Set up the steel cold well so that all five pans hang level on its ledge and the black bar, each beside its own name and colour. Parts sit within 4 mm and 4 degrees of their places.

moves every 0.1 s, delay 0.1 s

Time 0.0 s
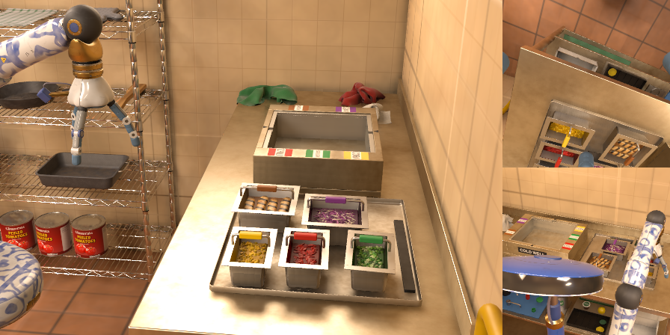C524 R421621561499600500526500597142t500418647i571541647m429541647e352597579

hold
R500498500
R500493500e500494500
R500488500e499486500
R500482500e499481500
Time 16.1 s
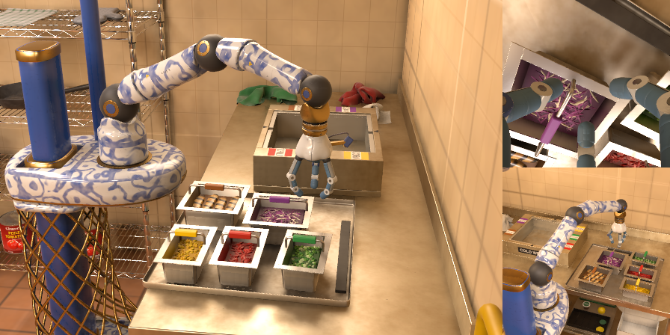C524 R539668604499600500479500402049t500467647i528516646m472516647e478594657

B499479500
B499468500
B499460501
B499454501
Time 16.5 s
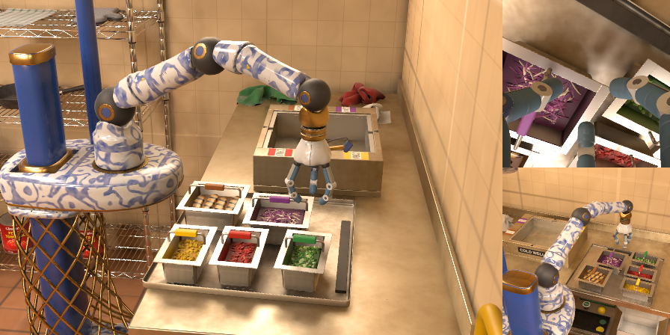C524 R537668594499600500479500402049t500467647i528516646m472516647e476594648

B499451500
B499451500
B499455500
B499460501
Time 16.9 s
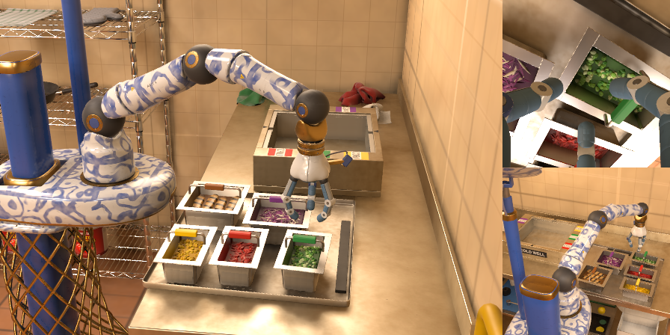C524 R534668572499600500479500402049t500467647i528516646m472516647e473594627

B499467501
B499478500
B500489500
hold
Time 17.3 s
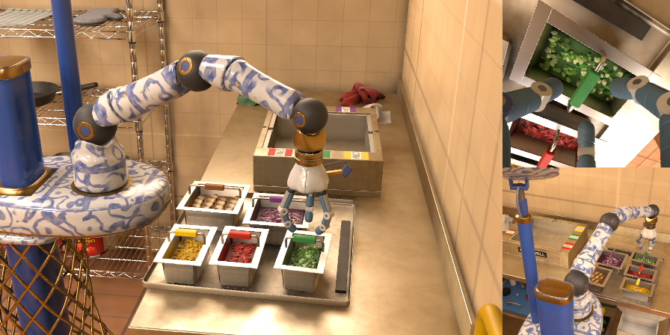C524 R532668560499600500479500402049t500467647i528516646m472516647e471594613

hold
hold
hold
hold
hold
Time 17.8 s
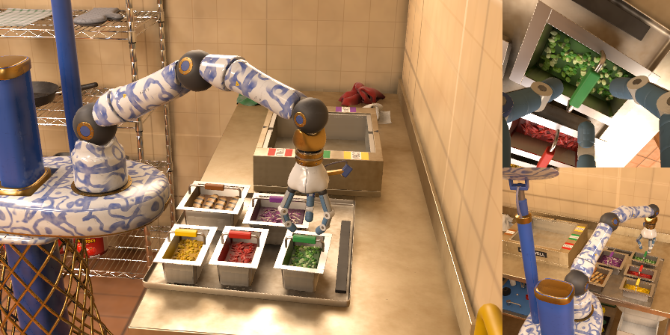C524 R532668560499600500479500402049t500467647i528516646m472516647e471594612

R497508498500501500500t500504500i497498500m503498500
R494517496t500510500i493496500m508496500
R495520497499501500500t500513500i490494500m510494500
R498518499t500513500i490494500m510494500
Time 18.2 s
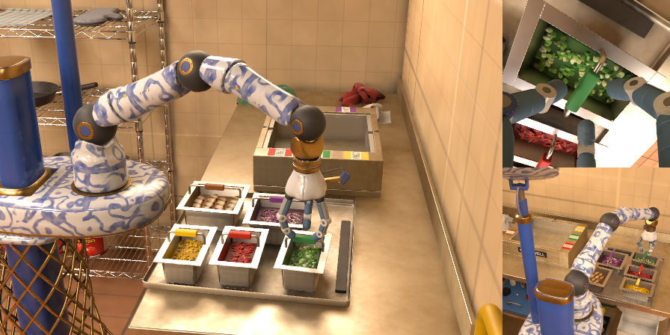C524 R530674559499600500478499403035t500476647i523513647m478513647e471594613

R500511500t500512500i490494500m511494500
Rt500501500m507496500
Rt500504497i496497497m504497497
Rt500510493i489493492m510492492
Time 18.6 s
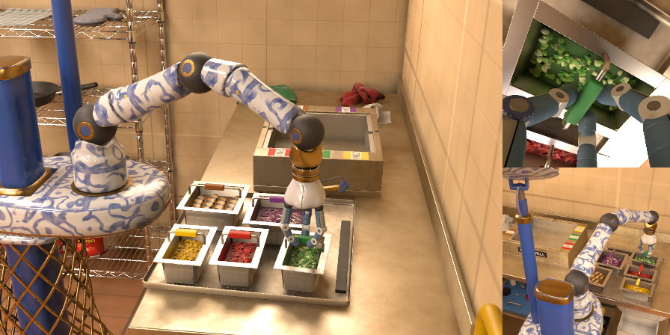C524 R530677559499600499478499403020t500482648i515509647m485510647e472595613

Rt500518490i484489488m516489488
Ri487490491m513490490
Rt500518491i491489494m510489493
Ri494489495m506489495
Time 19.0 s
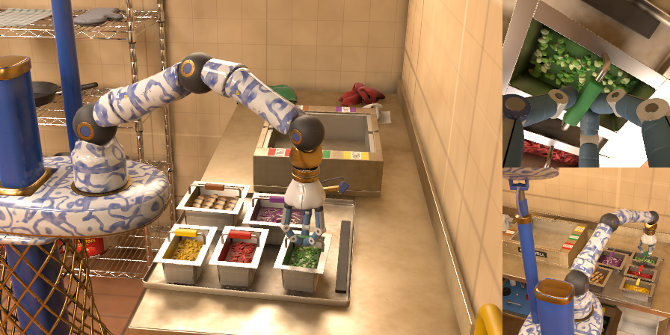C524 R530677559499600499478499403010t500484646i508508642m493508642e472595613

Ri495489496m505488496
R500498501
Ri495488495m504487495
hold
Ri496487495
hold
R500495500i497487495m503487495
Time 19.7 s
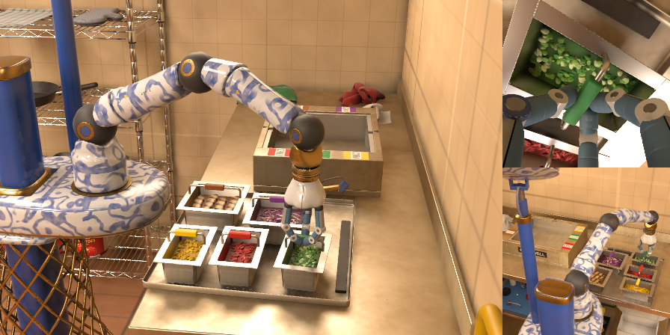C524 R530677559499600499478499403009t500483646i508507643m493507643e472595613

R499487500
R499475501
R499462503t500519490i498487495m502487495
R496456510
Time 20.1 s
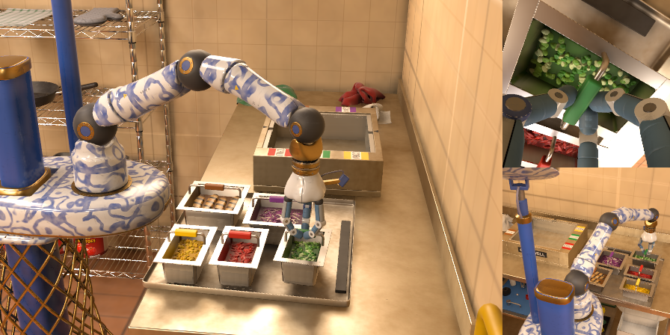C524 R530671560499600499478499403009t500482646i508507643m493507643e470593613

R493453518i499487496m501486496
R490457528
R487465538501499501500t500520489i500487496m500486496
R484475545t500518491i489492492m511492491
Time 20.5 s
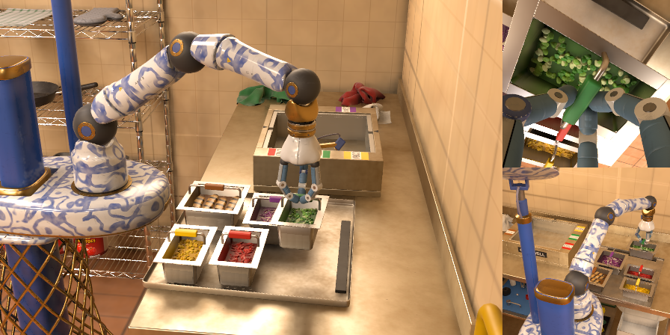C524 R527650569500600499478499402010t500482647i508506643m492506643e462579622

R483484549500499500500
R482491551
R482496551501499501500i491490492m508490493
R482499551501498501500
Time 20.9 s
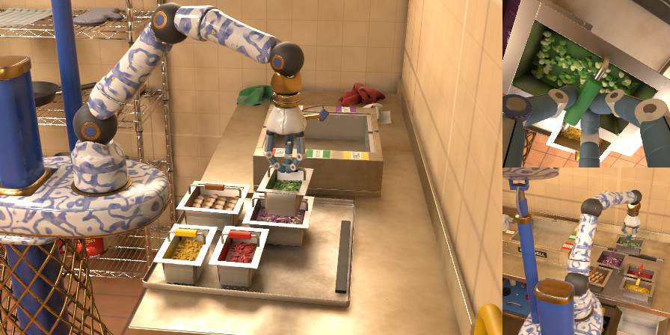C524 R519644591500600499479499402009t500483646i507508642m494508642e450566636

R482500552
R482499552
R482499551501499501500
R482499551501498501500
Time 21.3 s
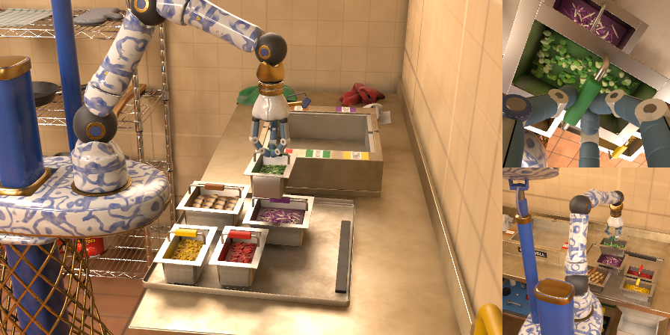C524 R513644611500600499481499402008t500483646i507508642m494508642e440560642

R482499551
R483499551
R482499551500499501500i492489493m507489494
R482498551501498501500
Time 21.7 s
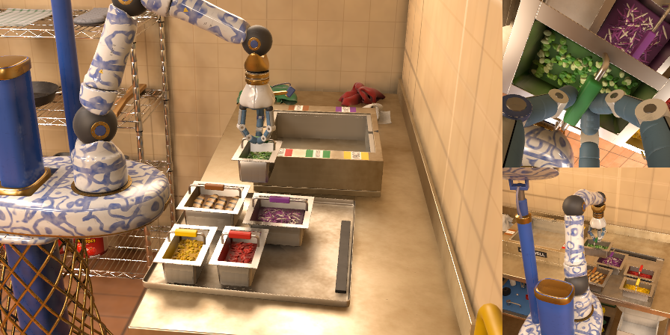C524 R505645634500600499483499401008t500483646i507508642m494508642e428556646

R482498551
R483499551500499500500
R483499551500499500500
R482499551501499501500
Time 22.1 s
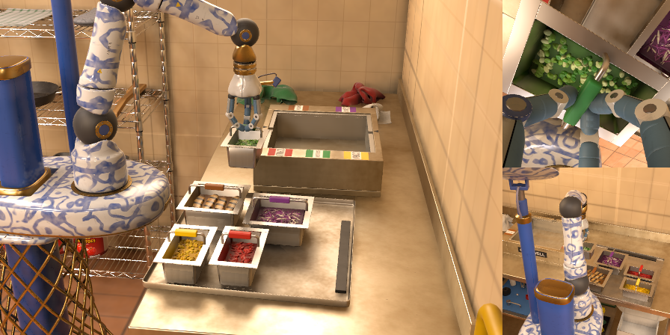C524 R496644660500600498486498401008t500483646i507507642m494507642e420553648

R482500550501498501500
R484506546t500518491m507488493
R487514537e501503515
R492525525
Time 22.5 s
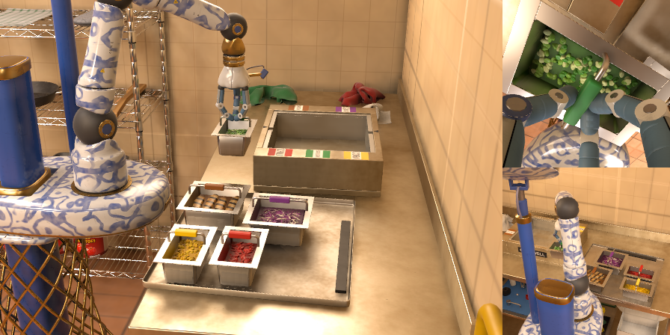C524 R489646679499600499487498401008t500483646i507507642m494507642e419554651

R496537514t500517491i491491493m509491493
R498544506
R500544502
R500537500
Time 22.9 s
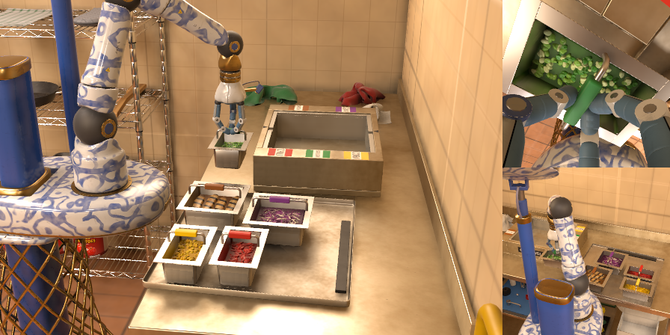C524 R486661686499600499487499401009t500483646i507508642m494508642e423556659

R500527499
R500515499
hold
R500500499
